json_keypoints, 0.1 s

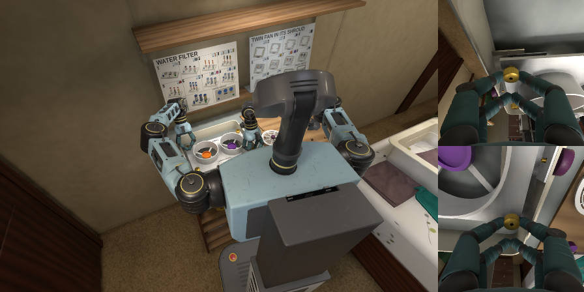R 412 -62 73, -21 -9 -97, 33 -95 1, 18, tips 18 -16 131, 19 18 131, -19 6 127, -19 -8 128. L 514 256 76, -45 -6 -89, 11 -99 1, 17, tips 19 17 130, 19 -17 130, -19 -5 126, -19 7 127. Base. Camera -240 205 828, 69 -10 -72, -20 -98 -6
{"right": {"points": [437.5, -51.9, 189.6, 405.6, -44.3, 72.6, 418.0, -80.1, 73.0], "thumb": [18.5, -15.7, 131.2], "index": [18.6, 18.3, 131.1], "middle": [-18.6, 5.8, 127.3], "ring": [-18.6, -7.6, 127.6]}, "left": {"points": [567.8, 262.9, 183.1, 516.3, 237.7, 76.0, 512.4, 274.7, 75.7], "thumb": [19.1, 16.7, 130.1], "index": [18.6, -16.8, 130.4], "middle": [-18.6, -5.0, 126.4], "ring": [-18.6, 6.6, 126.6]}, "base": [0.0, 0.0, 0.000]}

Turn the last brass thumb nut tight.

{"right": {"points": [428.6, -59.9, 189.5, 412.3, -42.9, 71.3, 406.0, -64.9, 71.2], "thumb": [18.5, -7.7, 128.2], "index": [18.6, 4.3, 126.1], "middle": [-18.6, 4.1, 127.1], "ring": [-18.6, -6.1, 127.4]}, "left": {"points": [549.7, 246.0, 186.9, 508.8, 252.8, 73.7, 518.7, 272.9, 73.6], "thumb": [18.7, 4.0, 124.9], "index": [18.6, 3.0, 122.1], "middle": [-18.6, 3.1, 121.8], "ring": [-18.6, -1.9, 122.5]}, "base": [0.0, -0.1, -0.001]}
